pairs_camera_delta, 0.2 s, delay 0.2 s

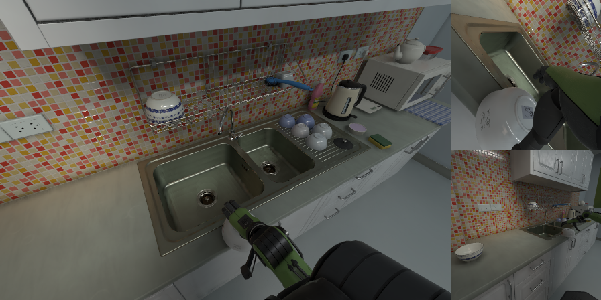R 54 266 634, 13 52 85, -63 -62 47, 96, tips 15 -36 106, 21 130 107, 4 130 108, -13 131 104. Base. Head -29 43. Camera 702, 0 -73 -68

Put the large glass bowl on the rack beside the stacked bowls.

position x=+8 y=-12 z=+5 rotation rx=-7.9 ry=+8.1 rz=+8.5 thumb thumb_x=+0 thumb_y=-1 thumb_z=+1 index index_x=+0 index_y=+0 index_z=+0 middle middle_x=+0 middle_y=+0 middle_z=+0 ring ring_x=+0 ring_y=+0 ring_z=+0 | base forward=+0 left=+0 turn_left=+0.0
